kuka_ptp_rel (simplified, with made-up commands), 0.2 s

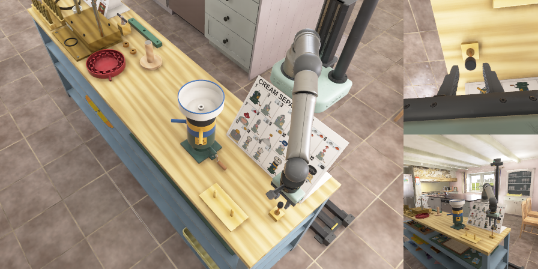R joints -34 61 7 55 -7 65 41, 587 420 930, 0 -1 -100, 0 -100 1, 39. Torso joints 578. Base. Camera 1159 660 2049, -38 -47 -80, -78 62 0

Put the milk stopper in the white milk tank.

PTP_REL {A1 -0.04, A2 0.64, A3 -0.06, A4 0.00, A5 -0.02, A6 -0.64, A7 0.02}
